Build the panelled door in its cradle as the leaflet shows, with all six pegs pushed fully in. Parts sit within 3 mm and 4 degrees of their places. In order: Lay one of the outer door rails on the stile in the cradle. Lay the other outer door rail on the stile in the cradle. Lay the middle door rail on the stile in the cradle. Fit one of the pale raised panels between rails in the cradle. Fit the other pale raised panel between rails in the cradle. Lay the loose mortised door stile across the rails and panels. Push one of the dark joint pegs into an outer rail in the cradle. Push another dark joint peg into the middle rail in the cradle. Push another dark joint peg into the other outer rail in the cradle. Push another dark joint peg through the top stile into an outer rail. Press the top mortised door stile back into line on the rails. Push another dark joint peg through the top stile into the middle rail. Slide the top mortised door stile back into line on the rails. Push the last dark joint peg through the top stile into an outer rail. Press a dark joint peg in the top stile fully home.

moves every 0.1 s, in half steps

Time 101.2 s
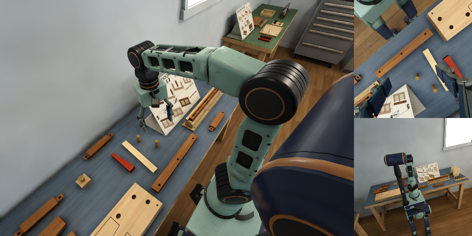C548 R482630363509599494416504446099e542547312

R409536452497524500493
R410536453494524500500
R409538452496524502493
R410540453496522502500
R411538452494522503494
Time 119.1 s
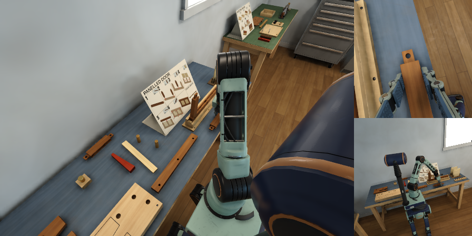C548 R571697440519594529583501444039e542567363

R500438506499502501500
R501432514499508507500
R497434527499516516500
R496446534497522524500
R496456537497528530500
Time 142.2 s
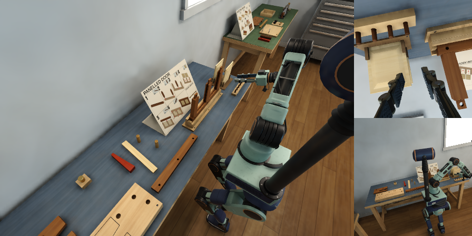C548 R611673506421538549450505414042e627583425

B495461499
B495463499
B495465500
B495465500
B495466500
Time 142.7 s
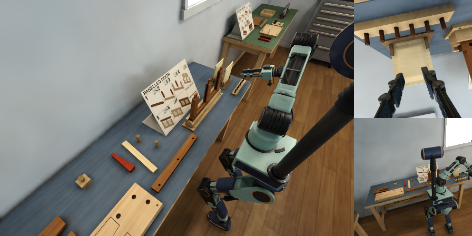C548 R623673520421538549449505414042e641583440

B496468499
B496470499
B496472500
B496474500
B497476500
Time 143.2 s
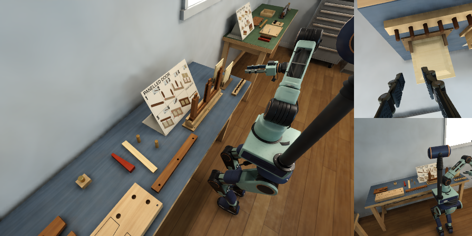C548 R635673534421538549449505414042e652583453

B498478500
B498480500
B498484500
B498486500
B498489500
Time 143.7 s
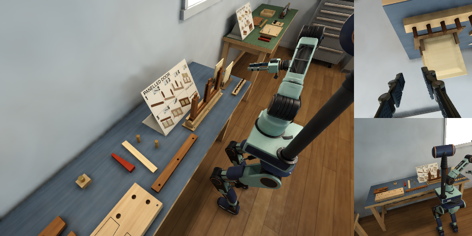C548 R642673542421538549449505414042e658583460

B498492500
B499495500
B500497500
hold
hold
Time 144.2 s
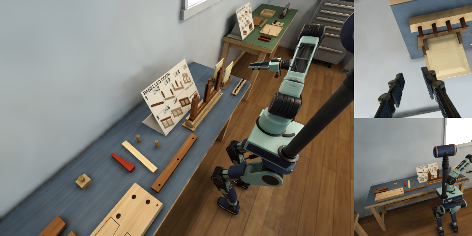C548 R644673544421538549449505414042e660583462

R499498499
R492494500501494496500
R483488501502488491500
R469480499503480484500
R459474498506472476500
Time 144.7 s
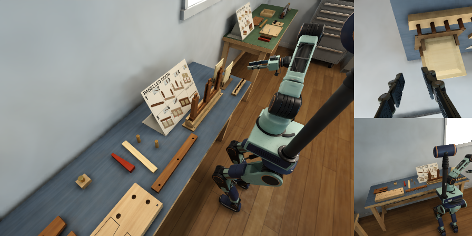C548 R640671543420542542457510410042e657581462

R453472498507468471500
R453474498507466471500
R456476495507466471500
R457478497505468470500
R460480497505468467500
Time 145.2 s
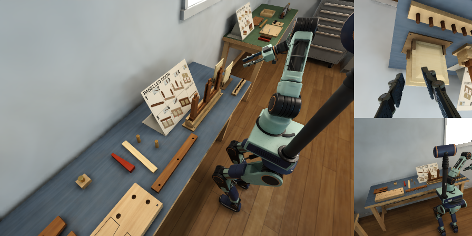C548 R627664542425562521492523403042e645575461

R463484496507468468500
R467488495505468470500
R467488495505468467500
R467490495505470467500
R466490496505470467500
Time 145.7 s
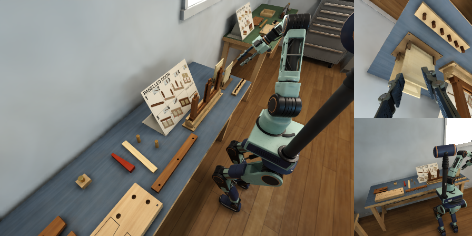C548 R618660541443582505529525408042e633571459

R469494496505470467500
R469494496507470468500
R469494496507470468500
R469496496508468467500
R464496495507468468500
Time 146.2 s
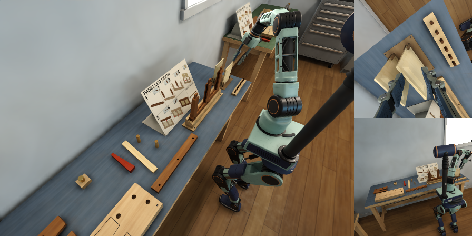C548 R610659540468595498558518420042e620569456

R461494495507470468500
R460496494507470468500
R459496492506472473500
R467496495505478480500
R479496497504486487500e471500490
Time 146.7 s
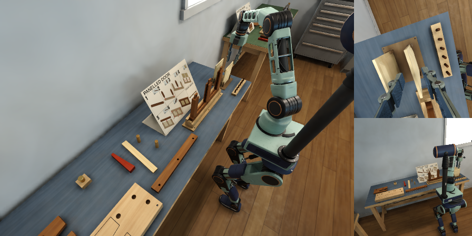C548 R599657538498600500581502442042e608568452

R489498498503494494500
hold
R501500501500500500500
hold
R501502499500500500493
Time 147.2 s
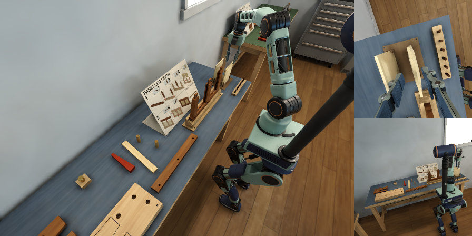C548 R597657538500600501583500444042e606568452

R501512493497500500500
R502524491
R502542491
R502556491
R500562494
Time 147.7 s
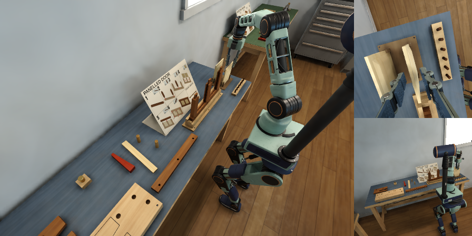C548 R598665536500600500583500444035e606569453

R500564497
R500550500
R500536500
R500520500
hold
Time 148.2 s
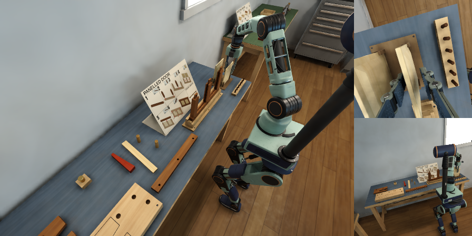C548 R598678536500600500583499444035e605572456

hold
R500498500500500500465
hold
hold
hold
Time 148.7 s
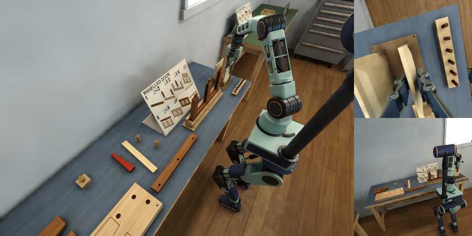C548 R598677536500600500583500444016e605572456

hold
hold
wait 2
R501490499
R501476499
R501454499
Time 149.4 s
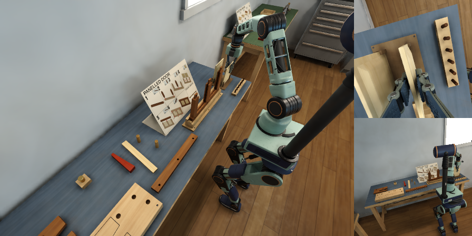C548 R598676536500600500583500444015e605571455

R497440497
R485432489501502499500
R468426482505504497500
R449426470508506497500
R438428461510506495500e480468439
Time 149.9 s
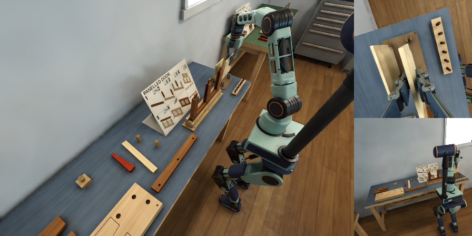C548 R591657532502600504581501442015e605564445

R433426458510506495500
R431426454508506497500
R432426453508504497500
R435428450507504498500
R435430444505504497500
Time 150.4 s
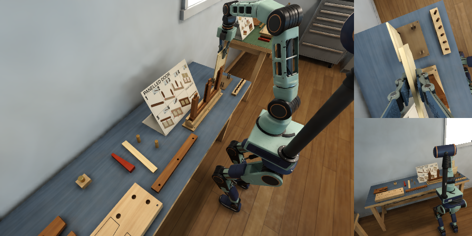C548 R573637519506599512578503438015e602556429

R436432443504502498500
R437438438
R440442432500500500500
R441448425
R442452421497498500500
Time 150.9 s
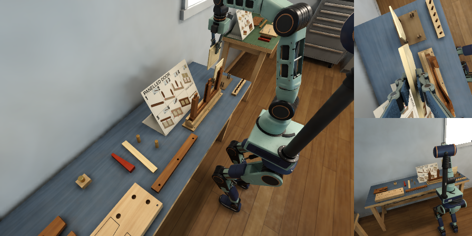C548 R556620500507599515578504437015e603553419

R444458415496496502500
R447466412495496503500
R450474406492496503500
R449480404490496505500
R454486402490494505500
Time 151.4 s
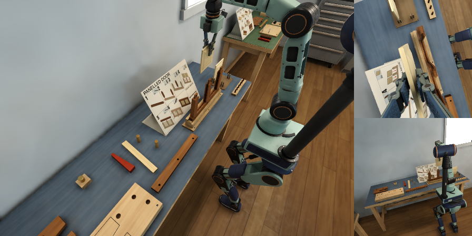C548 R542611476504599510580503440015e606551412

R456492399489492503500
R458496403489494503500
R461500411489494503500
R474502431492494503500
R485502454495496503500
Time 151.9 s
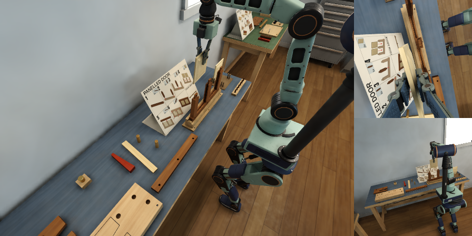C548 R532610453501600502583500444015e608550407

R493500478
R497500495
hold
hold
hold
hold
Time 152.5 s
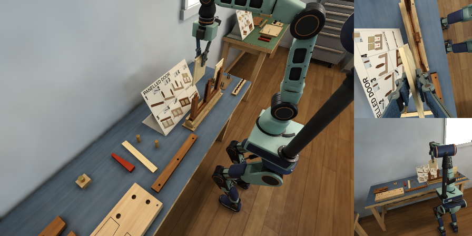C548 R531611448500600500584500445015e608550407

R508504494
R516508488499502499500
R524510482
R527512479499502499500
R523516480
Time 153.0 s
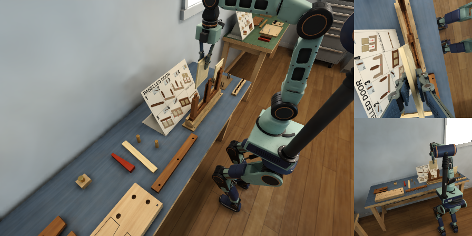C548 R536613445501600500583499444015e613548404

R516520488499500499500
R507522495
R501524499
R500522500
R500524500
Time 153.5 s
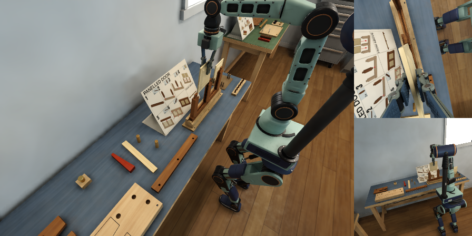C548 R538619443502600499583498444015e615548404

R501524499
R500522500
R500518500
R500514500
R501508499
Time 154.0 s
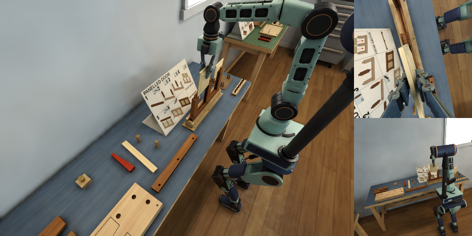C548 R538625443502600499583498444015e615548404

hold
hold
hold
R500512500
R500528500
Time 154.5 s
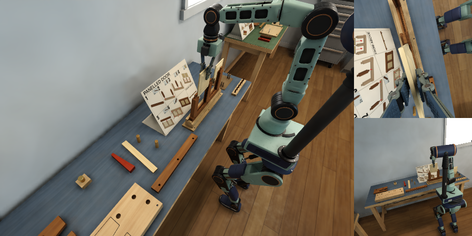C548 R538626443501600499583498444015e615548404

R500546500
R500556500
R500560500
R501560499
R503562500
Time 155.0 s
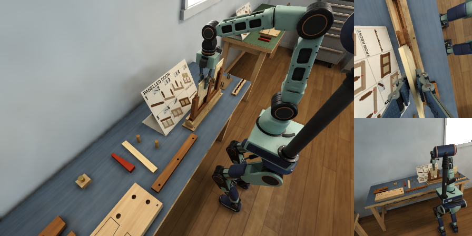C548 R538642443502600499583498444015e612549405

R503560500
R501558499
R501556499
R500544500
R500532500
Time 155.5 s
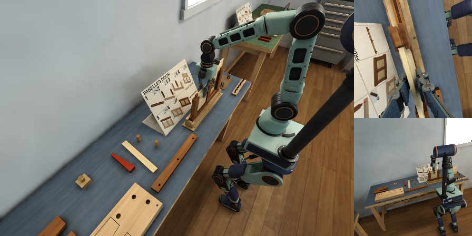C548 R538658443501600499583499444015e608550406

R501522499499500499500
R501516499
hold
hold
hold
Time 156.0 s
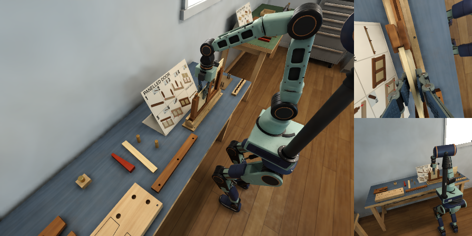C548 R538660443501600499583499444015e606550407

R501502499499500499517
hold
hold
R500500500
hold
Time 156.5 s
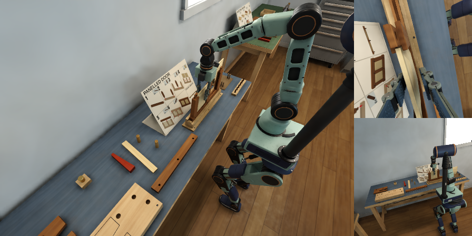C548 R538661443502600499583498444032e606550407

hold
hold
hold
R500486500
R500468500500500500504
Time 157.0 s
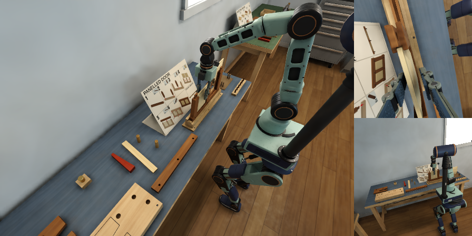C548 R538659443502600498583498444032e607550407

R499442501
R500424503
R505420512
R512422529501500501500
R520434553501498501500
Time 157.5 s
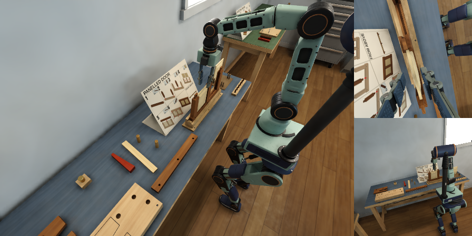C548 R540638447500600499583499444036e613548405

R529446572
R536460586501498501503
R539468591
R541478596501498501500
R542488597
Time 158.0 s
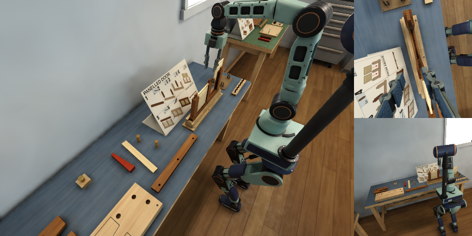C548 R550629472499600500584501446039e613549409

R542494597501500501500
R542500597501500501500e472510531
R542508600
R539514594503500500503
R542518597503500500500
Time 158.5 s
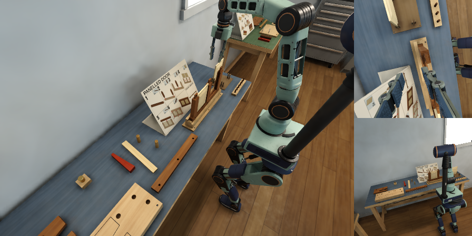C548 R561631498498600500584502446042e605552420

R542522594
R540528593
R540534593
R539538591
R538544590503502500500
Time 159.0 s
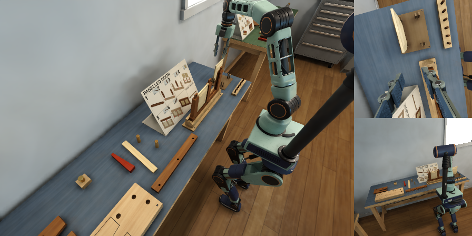C548 R572639524498600500584501446042e599561438

R536548586
R534552582501502499500
R531556576
R526558569501502499500
R520544550
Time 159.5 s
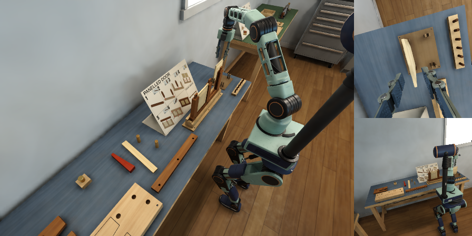C548 R580654544500600500584500445042e598576457

R512530532
R505514515
hold
hold
hold
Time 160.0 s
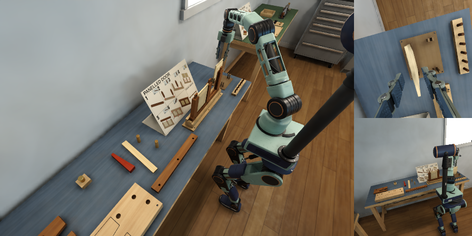C548 R581657547500600501583501445042e599579461

R500510497499502499493
R500526494e489506501
R498544496
R498556496
R500564497499500499500
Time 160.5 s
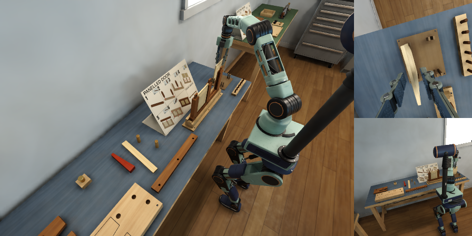C548 R581667546500600500583499444035e597581461

R500562500
R500550500500500500500
R501534499
R500518500
hold
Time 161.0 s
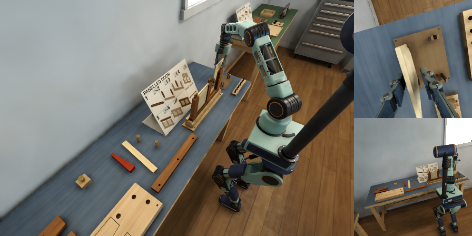C548 R581678546501600499583499444035e596584463

hold
R500498500500500500464
hold
hold
hold
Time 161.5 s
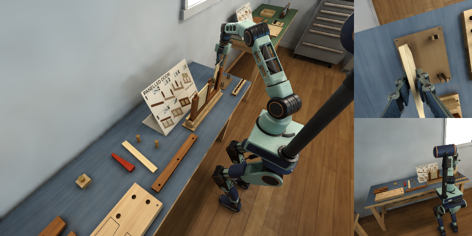C548 R581678547500600499583499444016e595584463

hold
hold
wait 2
R503490500
R503476500
R503456497
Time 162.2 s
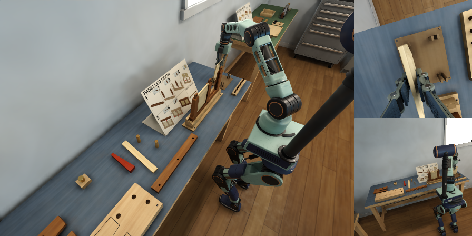C548 R581675547500600499583499444015e596583463

R500442494
R491432484
R481428470501500499500
R469430451503498497500e487454445
R460434437e486450434
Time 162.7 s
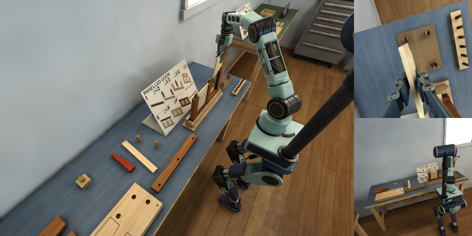C548 R578660542501600501583500444015e596574454

R458432430501498499500e493450432
R458430430501498499500e499454432
R458430427501500499500
R458434427501500499500
R459434426
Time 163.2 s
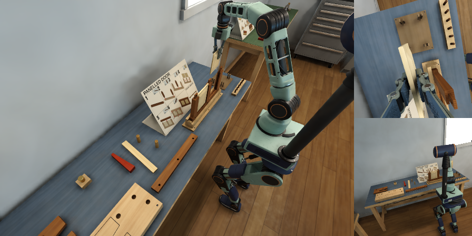C548 R566639520502600504584500445015e596561436

R461432427500498500500
R462434426
R465434423
R469436421
R473438419
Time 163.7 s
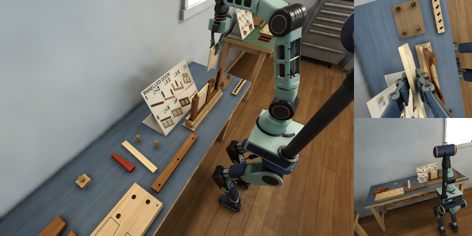C548 R556621499502600505584501446015e601554421

R481446416494502500500
R490456418493502502500
R498472439493502502500
R502484459494502500500
R502494480
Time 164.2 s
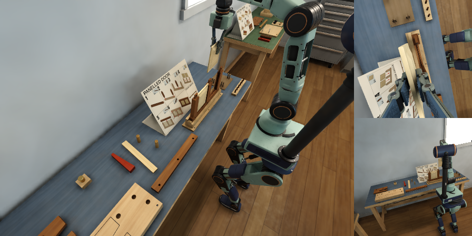C548 R554611481501600500583499444015e609550413

hold
hold
hold
hold
R508506494
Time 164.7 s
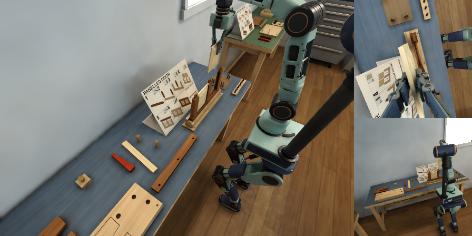C548 R554611480502600500583499444015e609550413

R518512486497500500500
R524516482
R526520483497500500500
R516524488
R507524495
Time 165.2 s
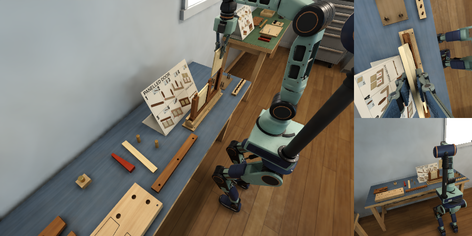C548 R560616476501600498583498444015e614549409

R500526500
R500526500
R500526500
R501524499
R501522499
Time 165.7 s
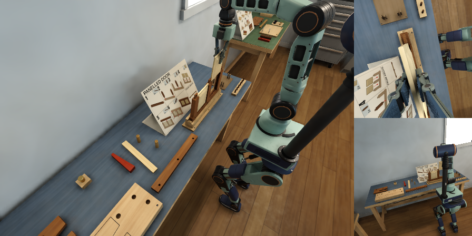C548 R560622476502600498583497444015e614549409

R500516500
R500510500
hold
hold
R500498500
R500500500
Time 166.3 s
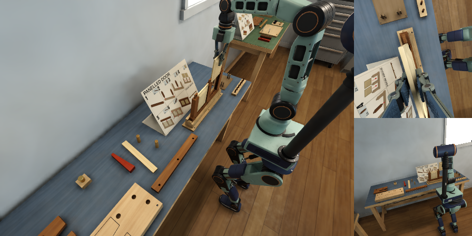C548 R560626476501600498583498444015e614549409

R500512500
R500528500
R500544500
R500556500
R501562499
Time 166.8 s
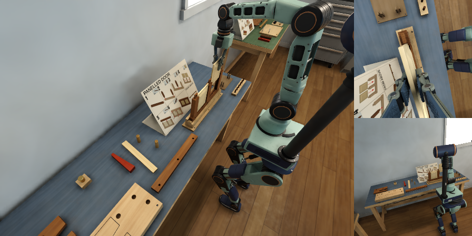C548 R560633476501600498583498444015e613549410

R501562499
R501560499
R501562499
R501558499
R501554499
